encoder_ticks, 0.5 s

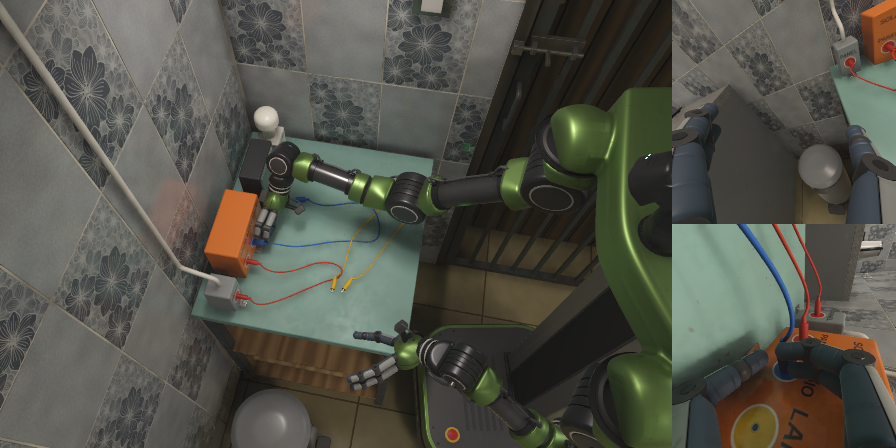R joints 22 40 54 25 -91 -93, 718 -295 824, 33 85 -42, 7 42 90, 12, tips 0 -24 136, 12 1 127, -12 10 130. L joints -35 -20 143 0 -65 72, 467 53 951, 97 7 -25, -8 -83 -55, 126, tips 0 75 145, 12 -74 147, -12 -74 147. Torso joints 518. Base. Camera 487 353 2156, 2 -46 -89, -100 0 -2
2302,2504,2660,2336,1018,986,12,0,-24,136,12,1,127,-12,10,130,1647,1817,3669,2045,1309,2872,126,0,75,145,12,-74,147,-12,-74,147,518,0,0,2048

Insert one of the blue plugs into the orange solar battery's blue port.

2302,2506,2651,2335,1022,985,23,0,-19,126,12,20,131,-12,22,130,1647,1818,3669,2045,1307,2872,126,0,75,145,12,-74,147,-12,-74,147,518,0,0,2048
